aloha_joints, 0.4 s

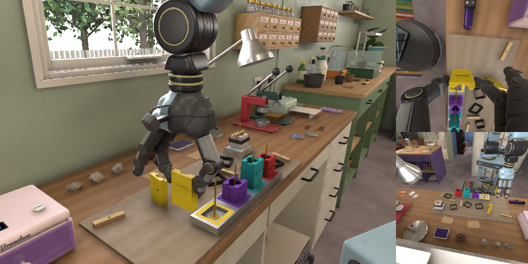R joints -30 19 4 127 -4 32 9, 492 276 153, 4 1 -100, 88 48 3, 48, tips 0 -37 176, 30 100 175, 0 34 178, -30 98 174. Torso joints 471. Camera 32 463 415, 86 -40 -32, -42 -91 1
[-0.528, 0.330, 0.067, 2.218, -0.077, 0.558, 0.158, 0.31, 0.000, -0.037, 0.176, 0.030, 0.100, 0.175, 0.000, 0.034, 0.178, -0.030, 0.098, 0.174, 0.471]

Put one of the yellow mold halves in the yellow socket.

[-0.305, 0.237, 0.220, 2.222, -0.088, 0.649, -0.524, 0.21, 0.000, -0.031, 0.175, 0.030, 0.099, 0.175, 0.000, 0.025, 0.176, -0.030, 0.097, 0.175, 0.471]
